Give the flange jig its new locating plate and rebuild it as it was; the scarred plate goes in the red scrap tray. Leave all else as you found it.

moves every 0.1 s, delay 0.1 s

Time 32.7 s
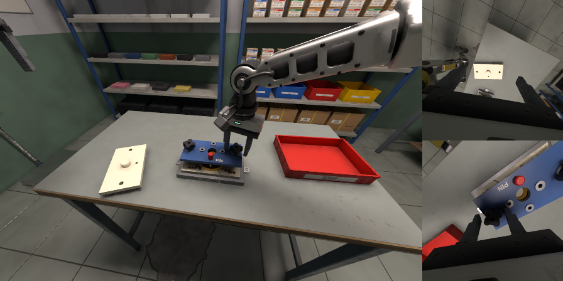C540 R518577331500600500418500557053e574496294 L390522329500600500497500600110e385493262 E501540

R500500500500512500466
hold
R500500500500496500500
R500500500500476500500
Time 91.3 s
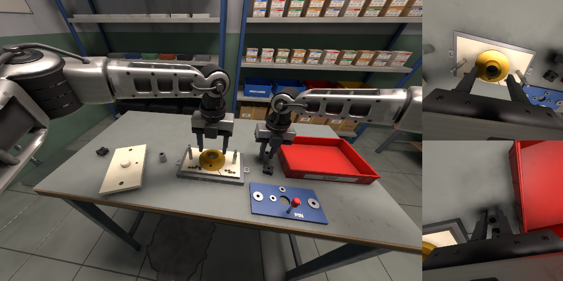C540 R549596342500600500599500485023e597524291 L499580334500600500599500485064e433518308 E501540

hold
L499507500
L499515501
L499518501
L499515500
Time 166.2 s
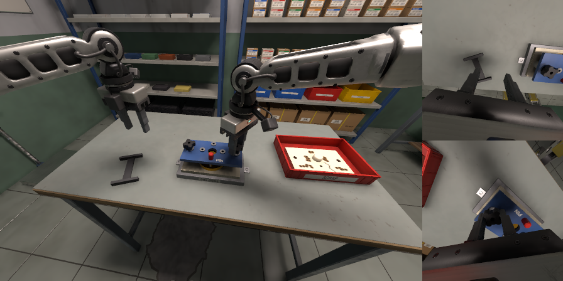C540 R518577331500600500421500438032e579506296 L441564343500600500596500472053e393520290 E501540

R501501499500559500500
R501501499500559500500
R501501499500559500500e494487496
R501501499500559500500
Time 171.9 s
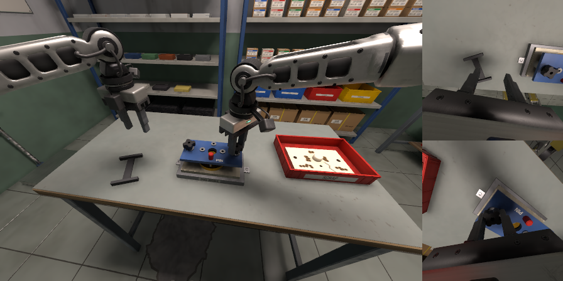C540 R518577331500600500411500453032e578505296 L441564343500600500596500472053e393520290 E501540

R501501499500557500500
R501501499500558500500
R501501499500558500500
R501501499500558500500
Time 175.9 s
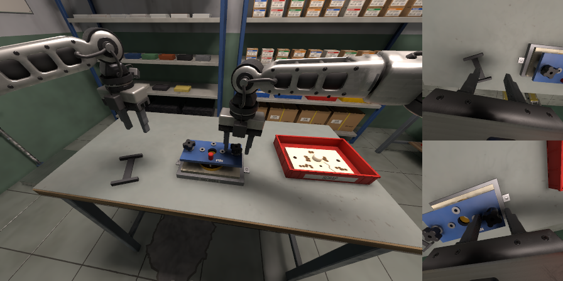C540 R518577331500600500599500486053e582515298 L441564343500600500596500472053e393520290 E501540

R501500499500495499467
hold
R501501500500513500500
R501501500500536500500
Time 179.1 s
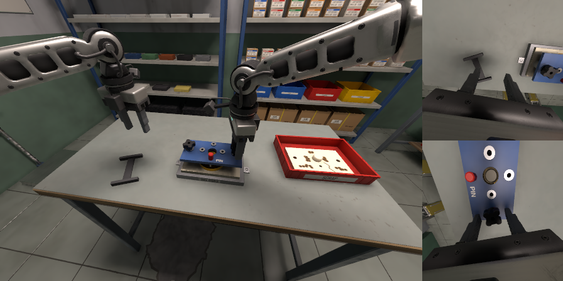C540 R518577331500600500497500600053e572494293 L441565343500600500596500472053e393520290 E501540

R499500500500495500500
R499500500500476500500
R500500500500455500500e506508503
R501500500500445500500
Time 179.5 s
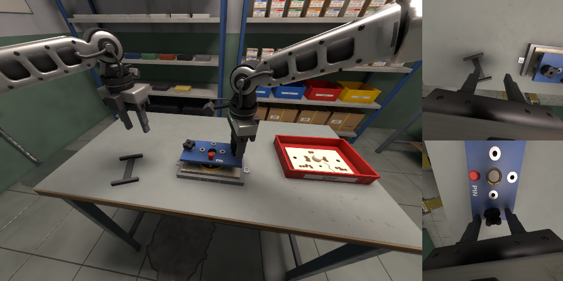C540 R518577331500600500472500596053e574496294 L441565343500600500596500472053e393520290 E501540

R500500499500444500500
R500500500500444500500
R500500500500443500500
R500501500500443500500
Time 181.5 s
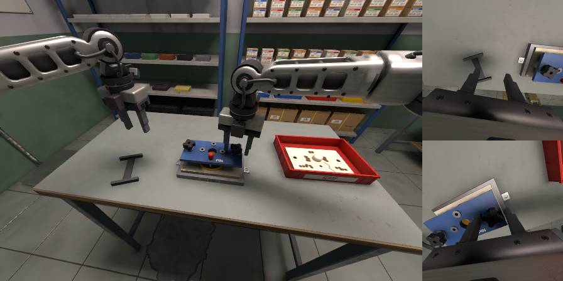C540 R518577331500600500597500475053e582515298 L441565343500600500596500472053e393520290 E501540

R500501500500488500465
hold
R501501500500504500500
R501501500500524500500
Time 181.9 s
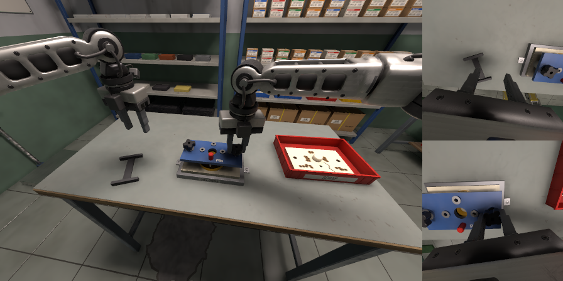C540 R518577331500600500600500505032e582516299 L441565343500600500596500472053e393520290 E501540

R501501500500546500500e498493499
R501501500500556500500
R501501500500557500500
R501501500500557500500
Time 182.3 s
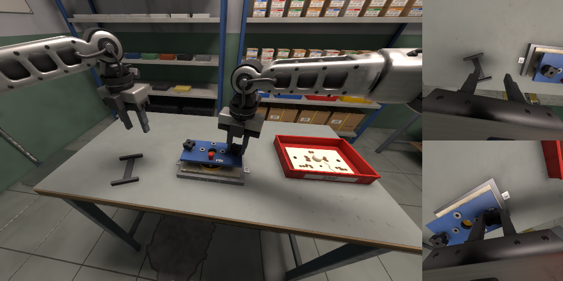C540 R518577331500600500587500451032e582514298 L441564343500600500596500472053e393520290 E501540

R501501500500558500500e497492499
R501501500500558500500
R501501500500558500500
R501501500500558500500
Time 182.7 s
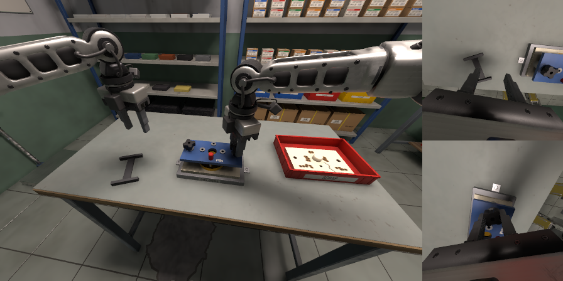C540 R518577331500600500520500402032e581511298 L441564343500600500596500472053e393520290 E501540

R501501499500557500500e498490497
R501501499500557500500
R501501499500558500500
R501501499500558500500
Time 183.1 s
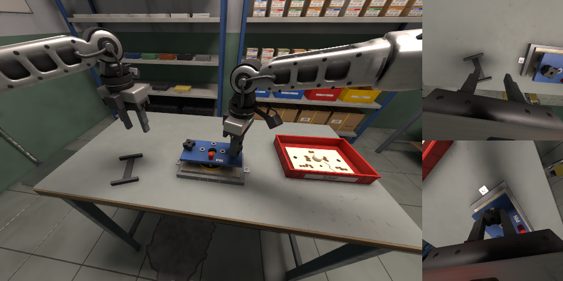C540 R518577331500600500439500421032e579507297 L441564343500600500596500472053e393520290 E501540

R501501499500558500500e497488497
R501501499500558500500
R501501499500557500500
R501501499500557500500
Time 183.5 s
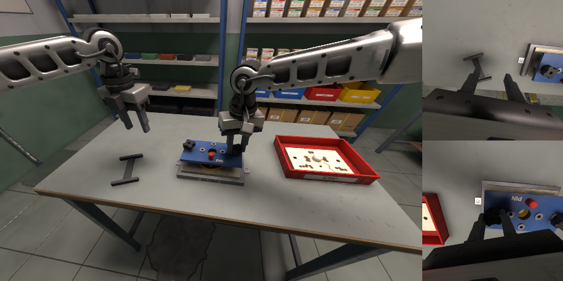C540 R518577331500600500400500505032e577503296 L441565343500600500596500472053e393520290 E501540

R501501499500558500500e494488496
R500501499500558500500
R500501499500557500500
R500501499500557500500
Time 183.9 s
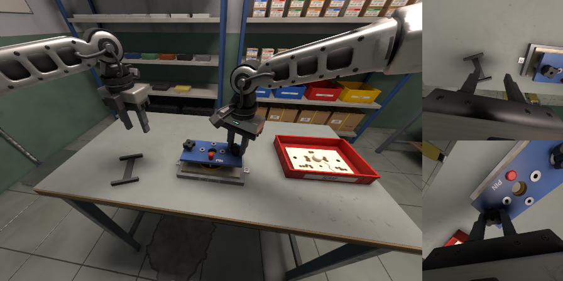C540 R518577331500600500430500572032e575499295 L441565343500600500596500472053e393520290 E501540

R500501499500553500500
R500501499500533500500
R500501499500512500500
hold
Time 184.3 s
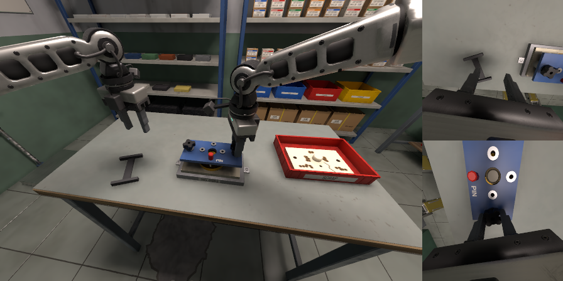C540 R518577331500600500494500600032e573495293 L441565343500600500596500472053e393520290 E501540

hold
R500501500500500500521
hold
R500500500
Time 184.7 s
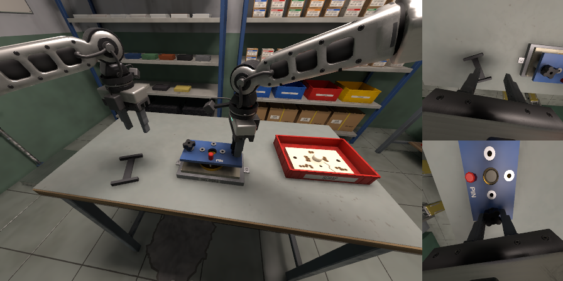C540 R518578331500600500497500600046e572495293 L441564343500600500596500472053e393520290 E501540

hold
R500499500500495500500
R500499500500476500500e502502501
R500500500500455500500
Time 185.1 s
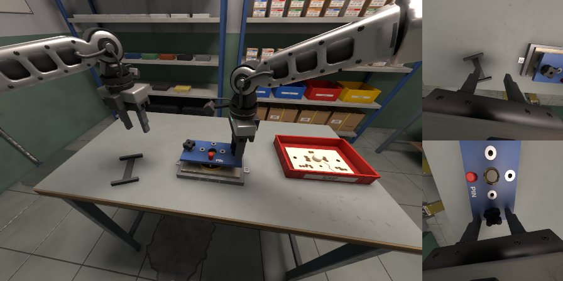C540 R518577331500600500494500600053e573495293 L441564343500600500596500472053e393520290 E501540

R500501500500445500500
R500501500500444500500
R500500500500444500500
R500499500500443500500
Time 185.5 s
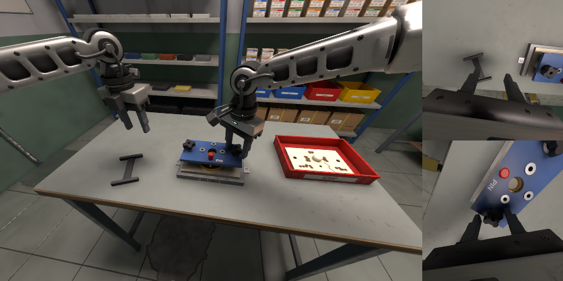C540 R518578331500600500427500568053e575499295 L441565343500600500596500472053e393520290 E501540

R500500501500443500500
R500500501500444500500e504508502
R500500500500444501500
R500500500500443500500
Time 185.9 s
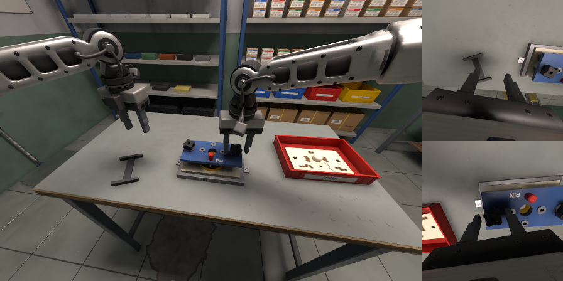C540 R518578331500600500401500490053e578504296 L441565343500600500596500472053e393520290 E501540

R500500500500443500500
R500500500500444500500
R500501500500444500500e503506501
R500500500500443500500
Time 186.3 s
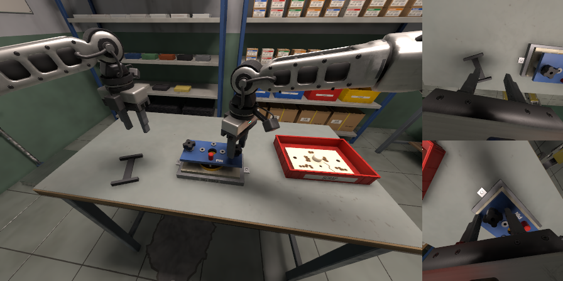C540 R518577331500600500443500418053e580509297 L441565343500600500596500472053e393520290 E501540

R499500500500443500500
R500500500500443500500
R500500500500444500500
R500500500500444500500e502504500
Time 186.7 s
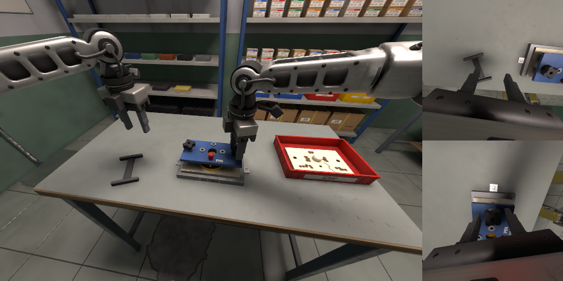C540 R518578331500600500525500403053e581512298 L441565343500600500596500472053e393520290 E501540

R500500500500443500500
R500500500500443500500
R500501499500444500500
R500500500500448500460
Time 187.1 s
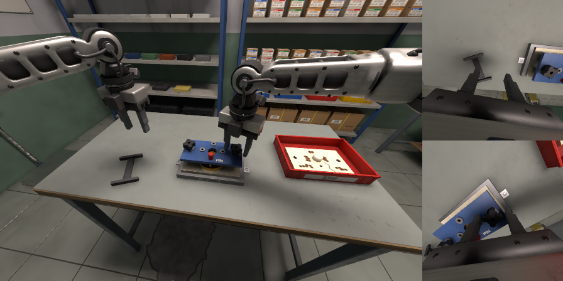C540 R518577331500600500589500455053e582515298 L441564343500600500596500472053e393520290 E501540

R500500500500467500460
R501500500500488499466
hold
R501500500500504500500
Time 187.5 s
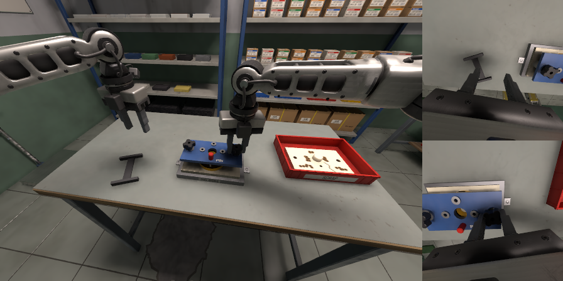C540 R518577331500600500600500504032e582517299 L441564343500600500596500472053e393520290 E501540

R501500500500524500500e499494499
R501500500500546500500
R501500500500556500500
R501500500500557500500
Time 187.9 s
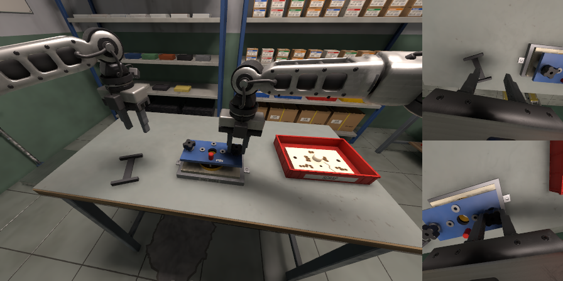C540 R518577331500600500595500470032e582515298 L441564343500600500596500472053e393520290 E501540

R501500500500557500500e498493499
R501500500500558500500
R501500500500558500500e498491498
R501500500500558500500
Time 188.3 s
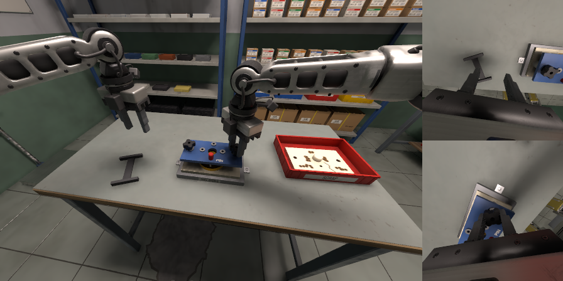C540 R518577331500600500541500409032e581513298 L441564343500600500596500472053e393520290 E501540

R501500500500558500500
R502500499500558500500e498491498
R501500499500558500500
R501500499500558500500
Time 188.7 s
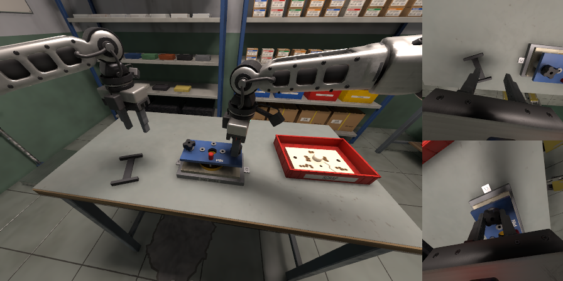C540 R518577331500600500457500410032e580509297 L441564343500600500596500472053e393520290 E501540

R501500499500558500500e497489497
R501500499500558500500
R501500499500557500500
R501500499500557500500
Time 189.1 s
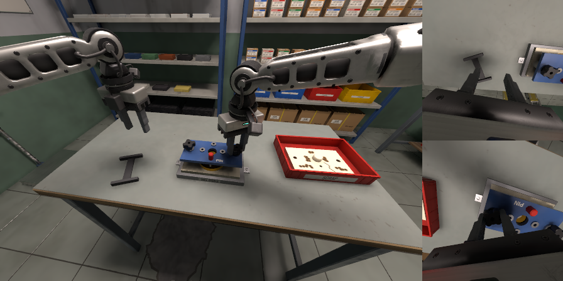C540 R518578331500600500404500473032e578505296 L441565343500600500596500472053e393520290 E501540

R501500499500558500500e495487496
R500500499500558500500
R500500499500558500500
R500500499500558500500
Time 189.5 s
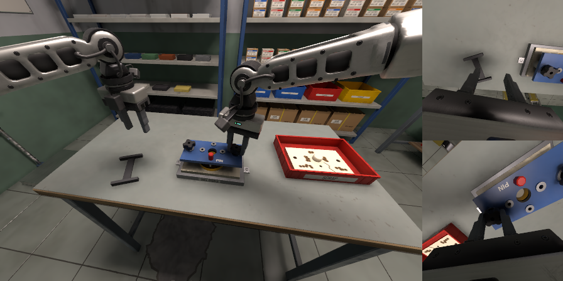C540 R518578331500600500417500555032e576501295 L441565343500600500596500472053e393520290 E501540

R500500499500557500500
R500500499500553500500
R500500499500533500500e493490496
hold
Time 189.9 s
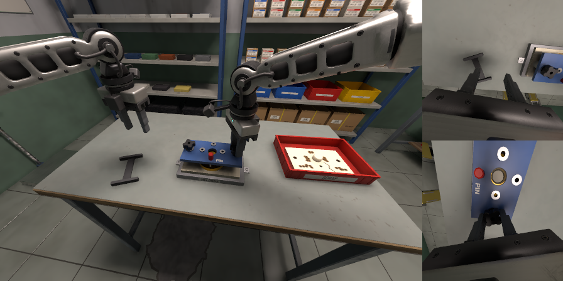C540 R518578331500600500486500599032e573496294 L441565343500600500596500472053e393520290 E501540

hold
R500500500500500500500
R500500500500500500521
hold
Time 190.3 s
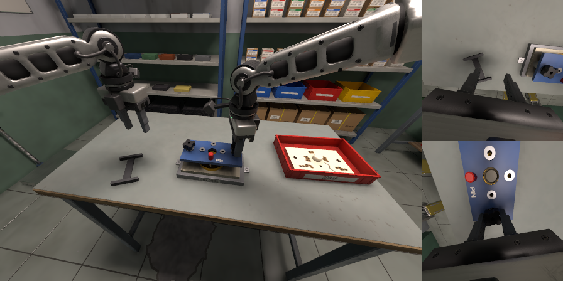C540 R518578331500600500496500600043e572494293 L441564343500600500596500472053e393520290 E501540

hold
hold
R500500500500496500500
R500500500500478500500
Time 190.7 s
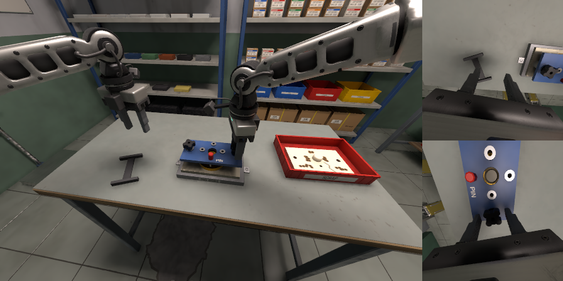C540 R518578331500600500495500600053e572494293 L441564343500600500596500472053e393520290 E501540

R500500500500459500500
R500500500500450500500
R500500500500449500500
R500500500500448500500
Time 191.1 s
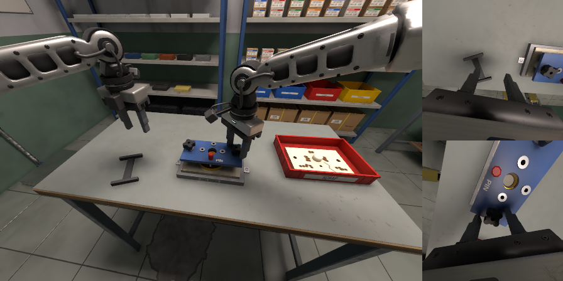C540 R518578331500600500439500579053e575498294 L441564343500600500596500472053e393520290 E501540

R500500500501448500500
R500500500500448500500
R500500500500452500460e503507502
R500500500500470500460
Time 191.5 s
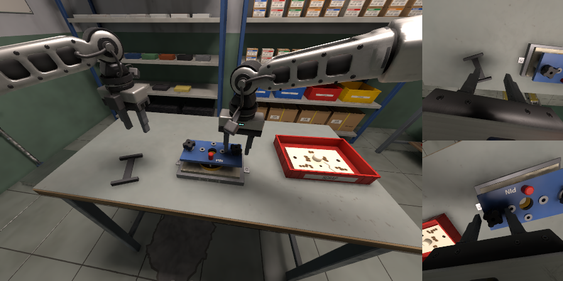C540 R518578331500600500401500513053e577503296 L441564343500600500596500472053e393520290 E501540

R500500500500490500460
R501500500500499500500
R501500500500503500500
R501500500500519500500
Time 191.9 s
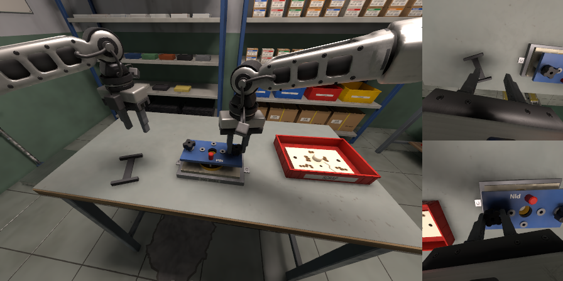C540 R518578331500600500400500496032e578504296 L441564343500600500596500472053e393520290 E501540

R501500500500537500500
R501500500500546500500
R501500500500547500500
R501500500500547500500e494489497
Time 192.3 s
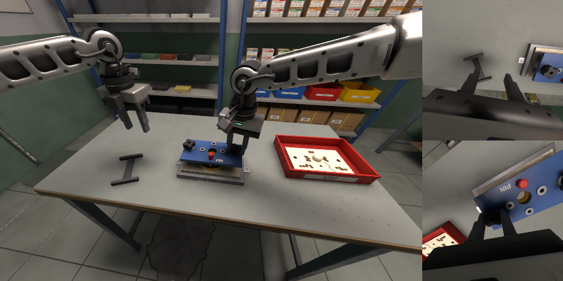C540 R518578331500600500412500548032e577502295 L441564343500600500596500472053e393520290 E501540

R501500500500548500500
R501500500500548500500
R501500500500544500500
R501500500500528500500
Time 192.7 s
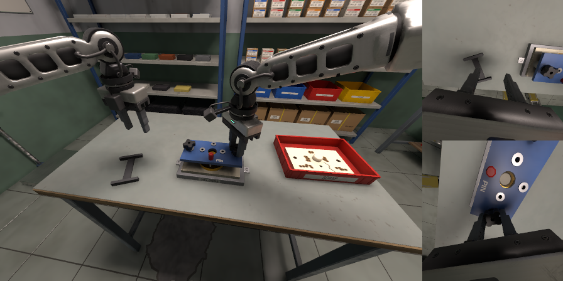C540 R518578331500600500462500593032e574498294 L441565343500600500596500472053e393520290 E501540

R501500500500512500500
hold
hold
R501500500500502500520
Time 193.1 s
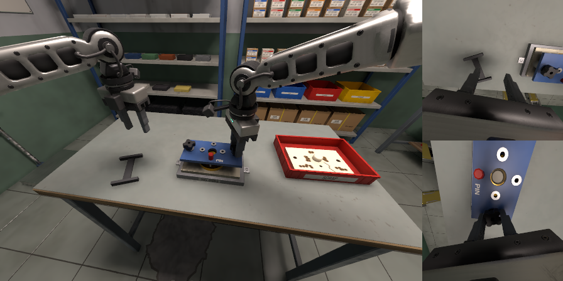C540 R518578331500600500478500597032e574496294 L441565343500600500596500472053e393520290 E501540

hold
hold
hold
R499499500
R499492499
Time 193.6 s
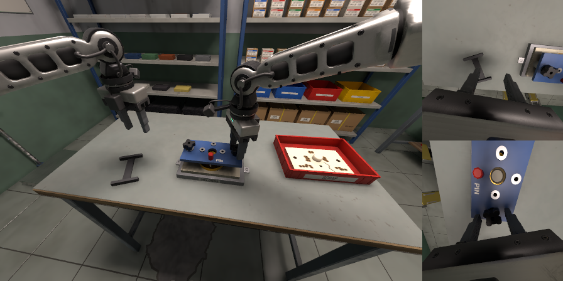C540 R518578331500600500479500598052e573496294 L441565343500600500596500472053e393520290 E501540

R500482499
R501473500
R503469500
R512478498
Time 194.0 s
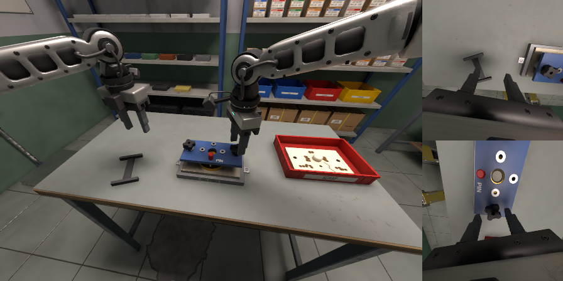C540 R518571331500600500479500598052e574493292 L441564343500600500596500472053e393520290 E501540

R526490497
R542498494e532498483
R553500492e540500477
R556500491e546510476
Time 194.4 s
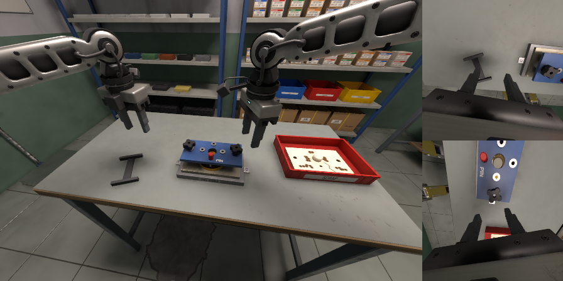C540 R529564329500600500479500598052e584491286 L441565343500600500596500472053e393520290 E501540

R553500492e544518477
R540500495e531515482
R524500497e519511489
R511500498
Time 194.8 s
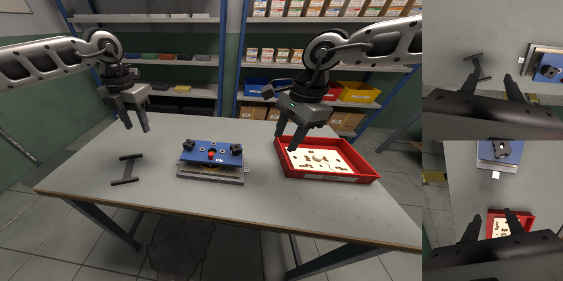C540 R551564326499600500479500598052e601496276 L441564343500600500596500472053e393520290 E501540

hold
hold
hold
hold
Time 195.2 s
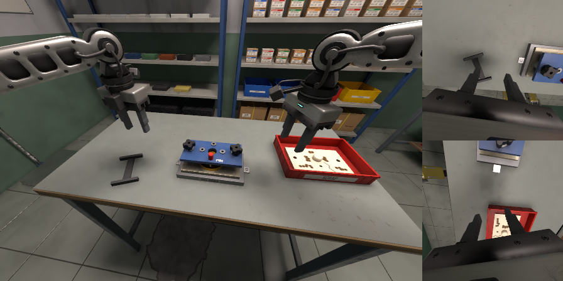C540 R554565325500600500479500598052e604498275 L441564343500600500596500472053e393520290 E501540

hold
hold
hold
hold
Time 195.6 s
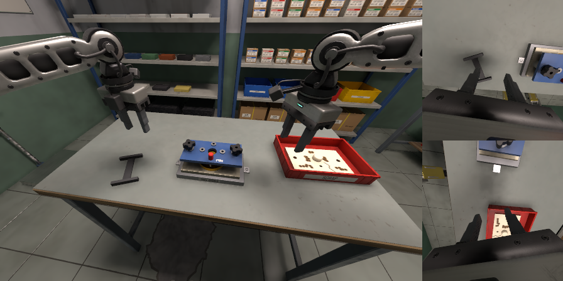C540 R554565325500600500479500598052e604498275 L441565343500600500596500472053e393520290 E501540

hold
hold
hold
hold
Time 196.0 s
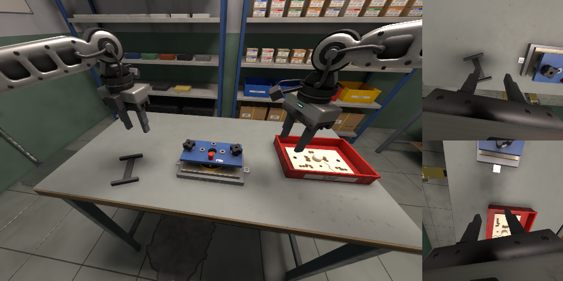C540 R554565325500600500479500598052e603498275 L441564343500600500596500472053e393520290 E501540

done
